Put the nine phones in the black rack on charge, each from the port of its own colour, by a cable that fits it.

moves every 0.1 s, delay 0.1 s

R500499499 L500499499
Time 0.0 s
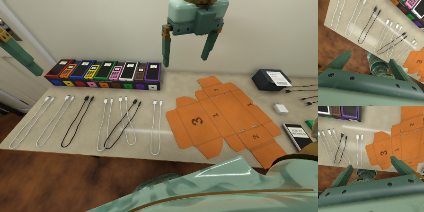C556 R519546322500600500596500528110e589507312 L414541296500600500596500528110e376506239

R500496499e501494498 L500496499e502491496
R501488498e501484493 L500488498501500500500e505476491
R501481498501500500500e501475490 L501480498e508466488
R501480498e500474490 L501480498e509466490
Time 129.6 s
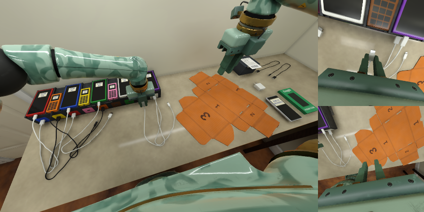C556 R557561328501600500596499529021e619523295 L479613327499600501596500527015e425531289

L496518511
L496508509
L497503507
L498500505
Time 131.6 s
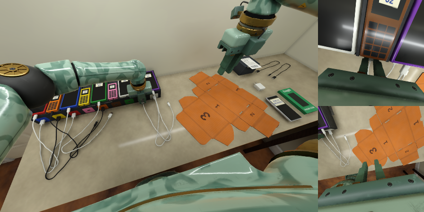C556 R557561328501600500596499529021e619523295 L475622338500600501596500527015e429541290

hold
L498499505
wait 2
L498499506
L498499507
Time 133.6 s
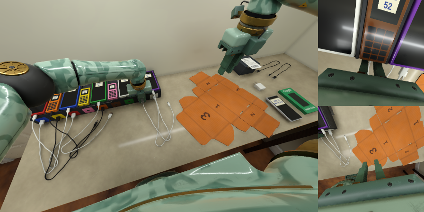C556 R557561328501600500596499529021e619523294 L475622339500600502596500527015e429539289

hold
L500499498500500500510
hold
hold
hold
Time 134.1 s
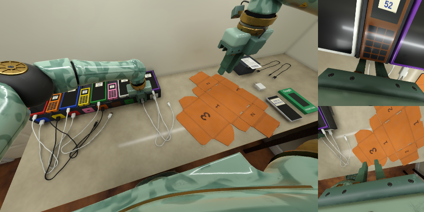C556 R557561328501600500596499529021e619523294 L475622339500600502596500527025e429539289

hold
hold
L501495499
L501489498
L501480496
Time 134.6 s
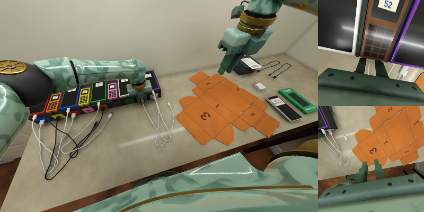C556 R557561328501600500596499529021e619523294 L475620339500600502596500527025e429539289

L501471494
L501462492499500500500
L498457489498501500500
L488462486498503500500
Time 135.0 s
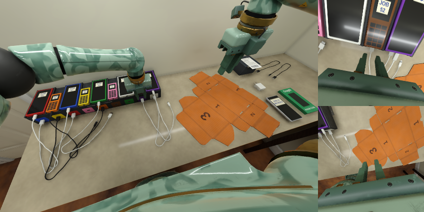C556 R557561328501600500596499529021e619523294 L476607336500600502596500527025e426531289

L475472484498505500500
L459487483499509500500
L447499481499512500500
L441506480499513500500
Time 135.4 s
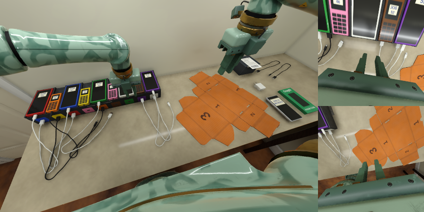C556 R557561328500600500596500529021e619523294 L463598330500600501598500517025e414523284

L441509480499514500500
L448514483499515501500
L458519485499515501500
L471525489499515501500
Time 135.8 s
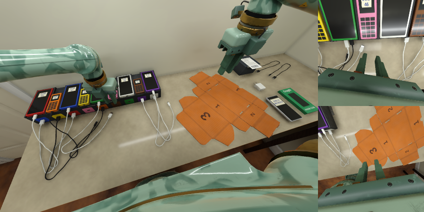C556 R557561328501600500596499529021e619523295 L441602322500600500600500497025e395526274

L481528492500515500500
L489523495500512500500
L493515497500508500500
L498506499
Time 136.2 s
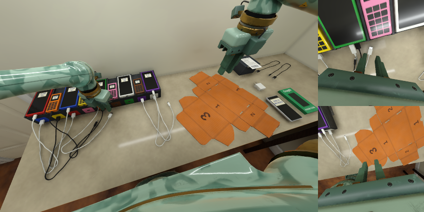C556 R557561328501600500596499529021e619523294 L434612319501600500598499478025e388534269

L500502499
hold
hold
L500504498
L499510497e500502500
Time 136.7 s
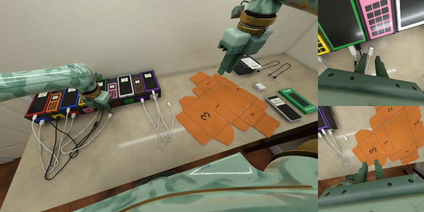C556 R557561328501600500596499529021e619523294 L433614319500600500597500477025e388535268

L498516495500499500500
L498520495
L499520495500499500500
L499517497
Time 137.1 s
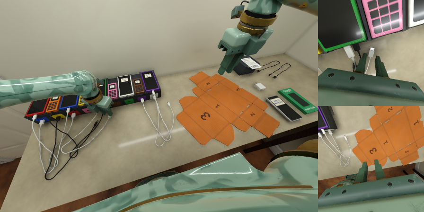C556 R557561328501600500596499529021e619523295 L433621317500600500597499478025e388538268

L499512498
L500508499
L500503500
hold
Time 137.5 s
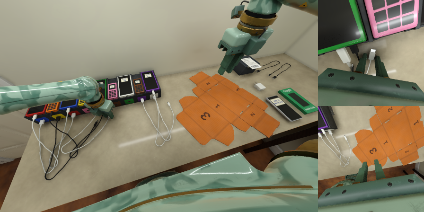C556 R557561328501600500596499529021e619523295 L432626317500600500598500478025e388541268

hold
L500501499500500500489
L500502499
L500505499
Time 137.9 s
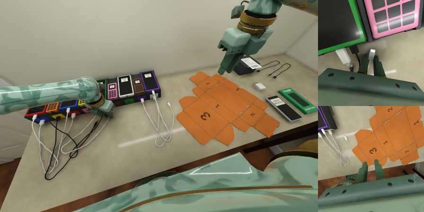C556 R557561328501600500596499529021e619523295 L432626317500600500598500478015e388542268

L500509499
L500509499
L500507499500500500500
hold
hold
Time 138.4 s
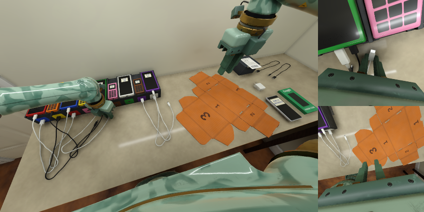C556 R557561328501600500596499529021e619523295 L432627317500600500598500478016e388542269

L500507499500500500492
L500506499500500500492
L500506500500500500492
hold
L499505500
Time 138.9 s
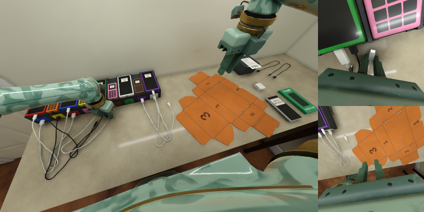C556 R557561328501600500596499529021e619523295 L432627317500600500598500478015e388542269

L499498501
L498489502
L497476503
L496466503
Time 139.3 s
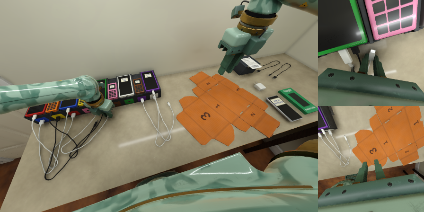C556 R557561328501600500596499529021e619523294 L432624317500600500598500478015e388541268

L497463503500499500500
L502464503500497500500
L515470502500492500500
L529476500499487500500
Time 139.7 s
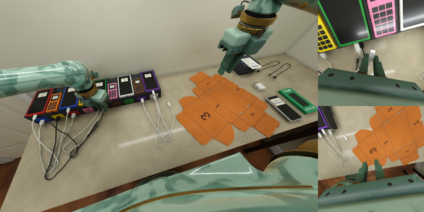C556 R557561328501600500596499529021e619523294 L432609319500600501598500481015e387533267

L545483498499480500500
L554489497500476500500
L553497498500477500500
L545505501501480499500
